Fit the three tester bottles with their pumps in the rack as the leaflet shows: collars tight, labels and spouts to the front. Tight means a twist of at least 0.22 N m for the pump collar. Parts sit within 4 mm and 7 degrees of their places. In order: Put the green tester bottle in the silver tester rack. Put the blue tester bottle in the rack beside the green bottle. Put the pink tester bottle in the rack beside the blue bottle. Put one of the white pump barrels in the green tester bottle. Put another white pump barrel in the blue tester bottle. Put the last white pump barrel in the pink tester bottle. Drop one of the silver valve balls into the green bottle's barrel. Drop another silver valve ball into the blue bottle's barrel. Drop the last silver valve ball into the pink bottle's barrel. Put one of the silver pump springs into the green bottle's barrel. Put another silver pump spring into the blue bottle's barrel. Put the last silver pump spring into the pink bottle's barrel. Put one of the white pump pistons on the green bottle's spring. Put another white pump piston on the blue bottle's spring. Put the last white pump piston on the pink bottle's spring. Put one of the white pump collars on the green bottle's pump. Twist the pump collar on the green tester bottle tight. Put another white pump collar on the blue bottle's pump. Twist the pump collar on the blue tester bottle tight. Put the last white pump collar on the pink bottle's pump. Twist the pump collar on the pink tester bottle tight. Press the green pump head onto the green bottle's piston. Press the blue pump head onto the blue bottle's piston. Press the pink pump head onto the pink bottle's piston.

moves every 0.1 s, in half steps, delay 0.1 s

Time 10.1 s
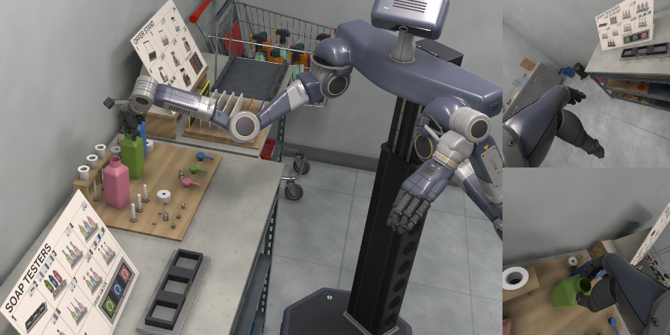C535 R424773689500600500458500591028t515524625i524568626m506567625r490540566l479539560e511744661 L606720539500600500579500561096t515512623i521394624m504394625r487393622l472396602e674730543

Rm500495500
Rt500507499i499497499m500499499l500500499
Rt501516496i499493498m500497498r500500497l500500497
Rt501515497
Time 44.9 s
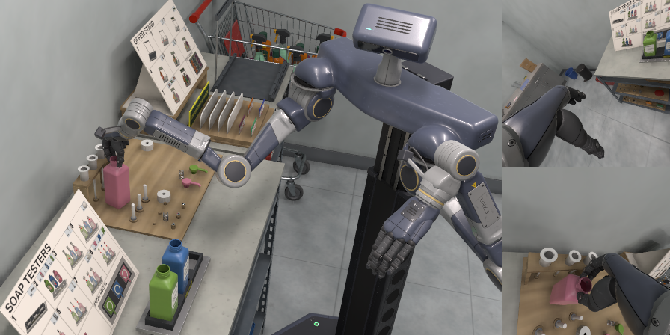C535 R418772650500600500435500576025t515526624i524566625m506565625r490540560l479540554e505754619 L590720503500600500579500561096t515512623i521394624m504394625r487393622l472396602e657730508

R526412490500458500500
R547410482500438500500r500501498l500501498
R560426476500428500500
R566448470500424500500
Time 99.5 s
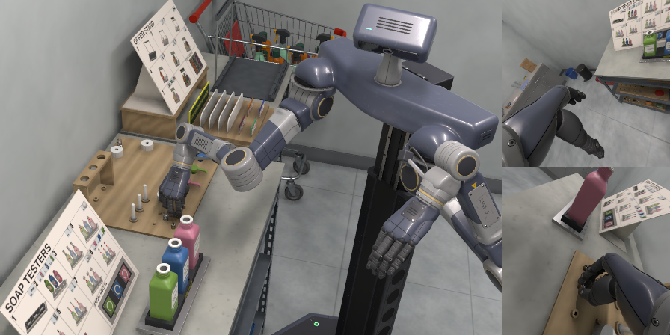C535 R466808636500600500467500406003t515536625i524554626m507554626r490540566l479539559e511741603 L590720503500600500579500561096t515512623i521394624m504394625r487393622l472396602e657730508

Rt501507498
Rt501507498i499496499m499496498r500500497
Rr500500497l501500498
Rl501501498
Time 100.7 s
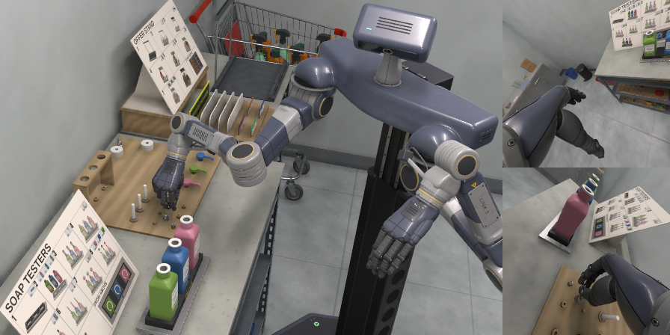C535 R461793626500600500464500407001t515538624i524554626m506553625r490541558l479541552e514733597 L590720503500600500579500561096t515512623i521394624m504394625r487393622l472396602e657730508

R476436411500508500500e547456461
R481438408500508500500e550458464
R491440405499510502500e552462470
R499444404499510502500e562468469
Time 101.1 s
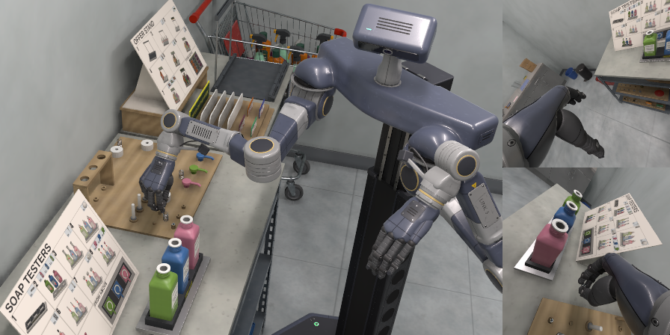C535 R456779605500600501458501409001t515538624i524554626m506553625r490542558l478541552e523723589 L590720503500600500579500561096t515512623i521394624m504394625r487393622l472396602e657730508

R511448403500508500500e565468473
R519450403500508500500e568470476
R530452404498510501500
R539458407498508501500
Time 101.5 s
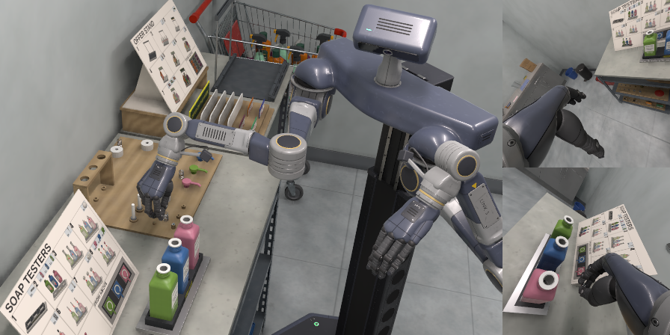C535 R459767583500600501451500413001t515538624i524554626m506553625r490542558l478541552e538715583 L590721503500600501579500561096t515512623i521394624m504394625r487393622l472396602e657730508

R542470417500506500500
R541482427500504500500e557496494
R535496444e545498497
R528510460500502500500e535504498
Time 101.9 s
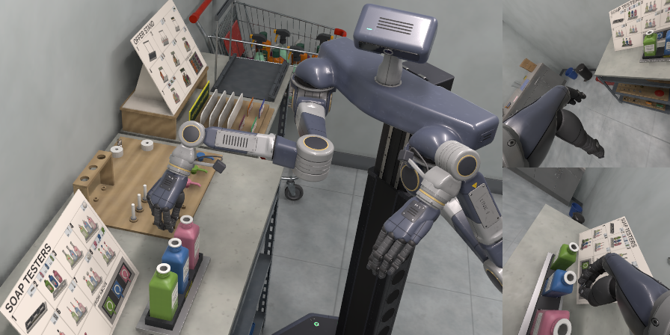C535 R468761564500600500448500415001t515538624i524554626m506553625r490542558l478541552e553714580 L590720503500600500579500561096t515512623i521394624m504394625r487393622l472396602e657730508

R515520481
R505522494498502501500
R501516502
hold
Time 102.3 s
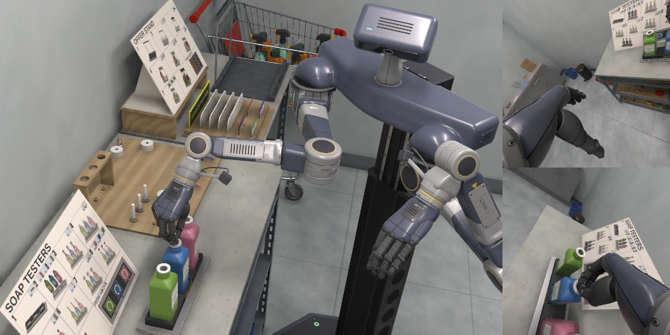C535 R471766560500600500446500416001t515538624i524554626m506553625r490542558l478541552e558715580 L590720503500600500579500561096t515512623i521394624m504394625r487393622l472396602e657730508

hold
hold
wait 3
R499498502500498500500t500503499i499498499m500499499
R499498504500496500500t501500500i500499500m500499500
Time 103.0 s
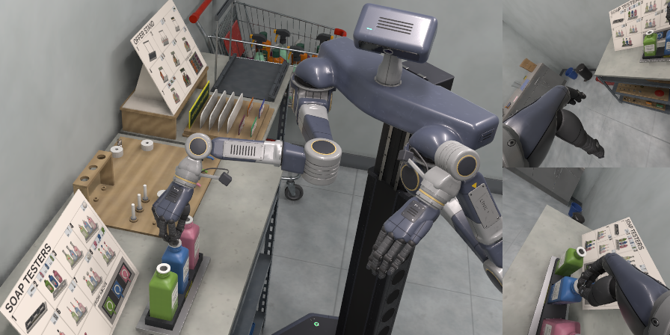C535 R471766560500600500446500416001t515538624i524554626m506553625r490542558l478541552e558716580 L590720503500600500579500561096t515512623i521394624m504394625r487393622l472396602e657730508

R499498504500496500500t500498500i500502500m500502500
Rt500497500i500503500m500503500
Rt500496500i500504500m500505500
Rt500492500i500510500m500510500r500500502l500500502
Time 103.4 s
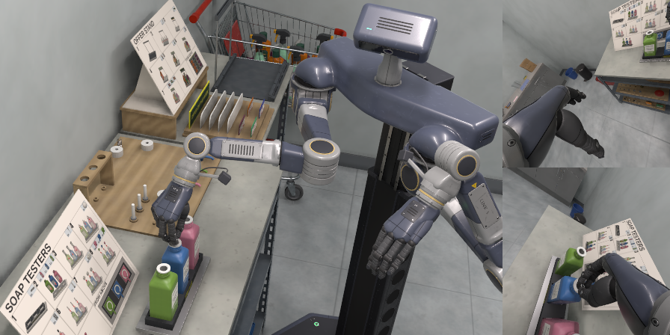C535 R471766560500600500448500414005t515535624i524556626m506555625r490542558l478541552e557716580 L590720503500600500579500561096t515512623i521394624m504394625r487393622l472396602e657730508

Rt500494500m500510500r500498503
Rr500497504l501497503
Rr500498503l501498503
R501498504l500500503
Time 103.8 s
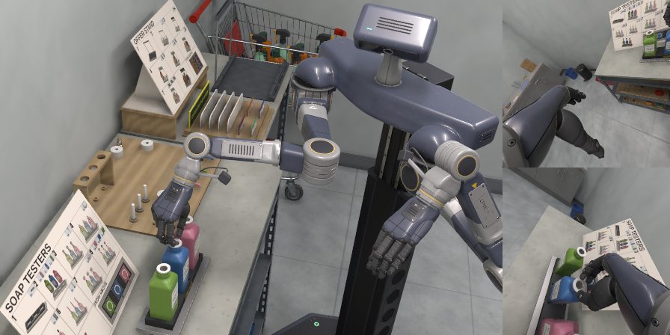C535 R471766560500600500448500414022t515529624i524565626m506565625r490540561l479540554e557716580 L590720503500600500579500561096t515512623i521394624m504394625r487393622l472396602e657730508

R499482511r500500502l500500503
R499462523500502500500
R494466556500508500500r500500502l500500502e492480500
R489488591500514500500r500501501l500500501e484486501
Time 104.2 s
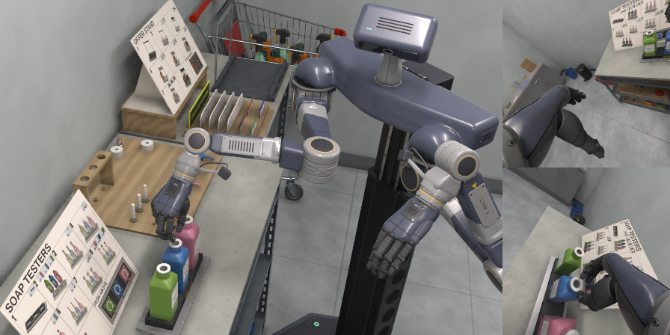C535 R471762562500600500448500415023t515528624i524566626m506566625r491539564l479539558e557714580 L590720503500600500579500561096t515512623i521394624m504394625r487393622l472396602e657730508

R487508612500518500500r500501501l500500501e473502502
R486526623500520500500r500501501e467510501
R488540620499522498500e459516502
R486548617499524498500e456522505
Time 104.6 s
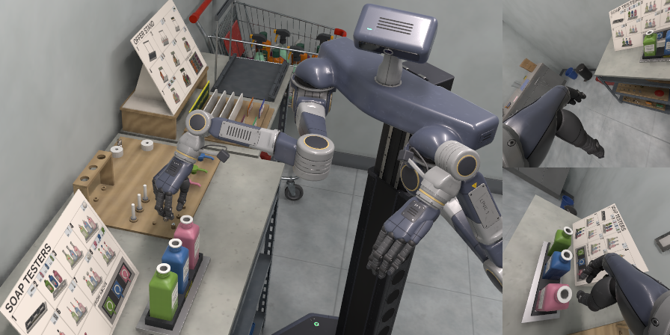C535 R468763585499600500437500422023t515528624i524566626m506566625r491540565l479539559e552713580 L590720503500600500579500561096t515512623i521394624m504394625r487393622l472396602e657730508

R488558614502526499500e452530508
R489564610502526499500
R492574598500522500500
R491580584500518500500e453546518
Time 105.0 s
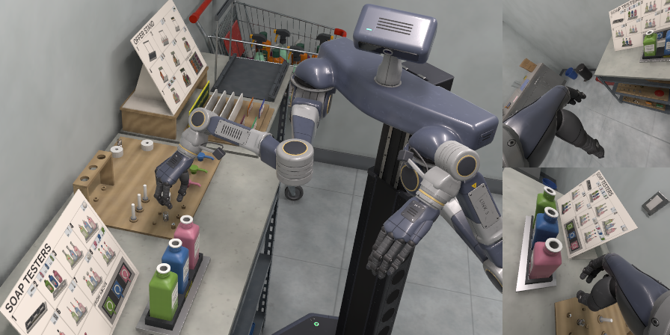C535 R465775610500600500423500436023t515528624i524566626m506566625r491540565l479539559e541720582 L590721503500600501579500561096t515512623i521394624m504394625r487393622l472396602e657730508

R493578562500514500500e467544516
R497572538500510500500e481540514
R499558519500506500500e494530508
R500540506e499520504
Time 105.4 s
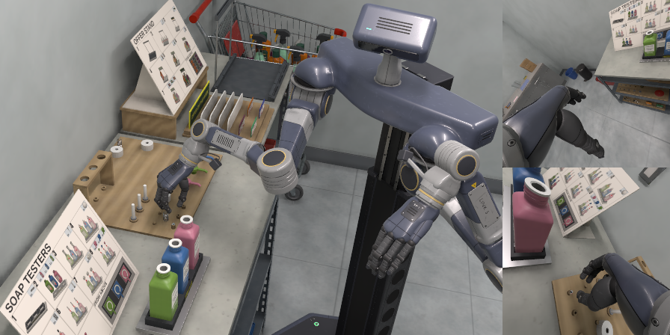C535 R463793623501600500417500445023t515528624i524566626m506566625r491540565l479539559e533730586 L590720503500600500579500561096t515512623i521394624m504394625r487393622l472396602e657730508

R501522502
hold
hold
hold
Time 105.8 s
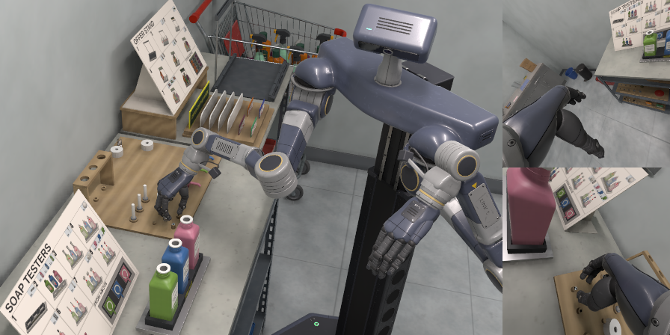C535 R463799624501600500416500445023t515528624i524566626m506566625r491540565l479539559e533733587 L590720503500600500579500561096t515512623i521394624m504394625r487393622l472396602e657730508

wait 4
R501522504501502502500t500503500i499493499m500496500
R501544504
R501544502t500503500m500496500
R499534502t499503500i500496500m500496500e499514504
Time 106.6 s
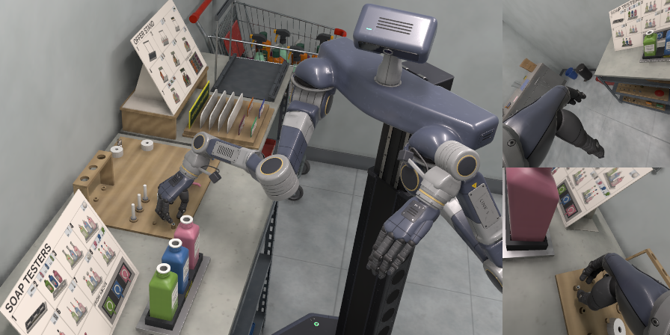C535 R463803624500600500416500446017t516530624i523561625m506563625r491540565l479539559e534736587 L590720503500600500579500561096t515512623i521394624m504394625r487393622l472396602e657730508

R499518502i500496500m500496500e497504503
R501506504t500503500i500496500m500496500
Rt500503500i500496500m500495500
Rt500503500m500495500
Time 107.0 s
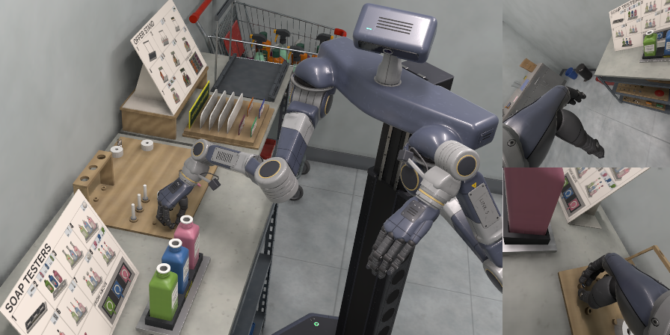C535 R463808624500600500416500446009t515533624i523556625m506558625r491540565l479539559e533737588 L590720503500600500579500561096t515512623i521394624m504394625r487393622l472396602e657730508

Rt500503500i500501500m500495500
Rt500504500m500495500
Rt500501500i500498500m500499499
Rt500504499i499494499m500498498r499501499l500500498
